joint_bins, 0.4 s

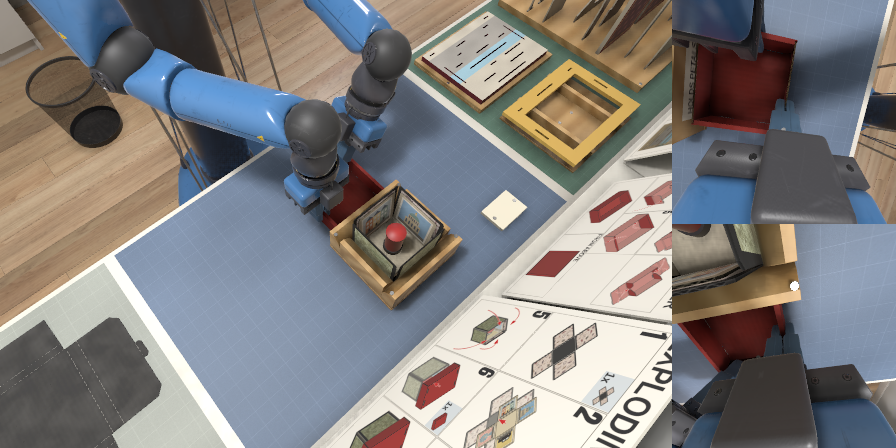R joints -22 10 89 0 -99 23, 465 -59 27, 0 -1 -100, -1 -100 1, 6. L joints -14 -1 97 27 -90 -75, 414 27 27, -1 -47 -88, -100 2 1, 1. Torso joints 726. Base. Camera 759 -274 694, -34 29 -89, 67 75 -1

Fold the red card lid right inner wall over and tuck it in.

128 127 128 129 129 128 18 128 128 128 128 128 128 1 128 128 128 128
